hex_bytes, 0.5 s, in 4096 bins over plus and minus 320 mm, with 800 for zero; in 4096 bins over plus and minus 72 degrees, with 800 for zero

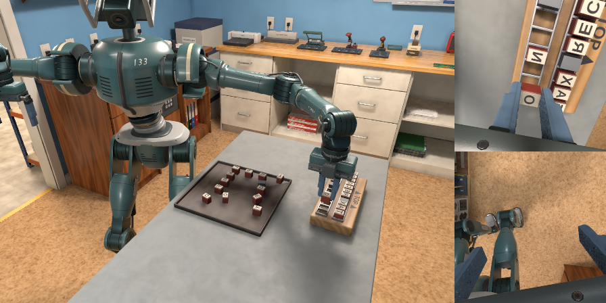R -660 412 916, 0 100 0, -100 0 9, 110. L 267 540 708, 0 100 1, 87 0 -48, 23. Base. Camera 1488, 0 50 87, 100 1 0

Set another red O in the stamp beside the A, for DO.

8008008008008008000008048018AF8008017F1DF6800800800
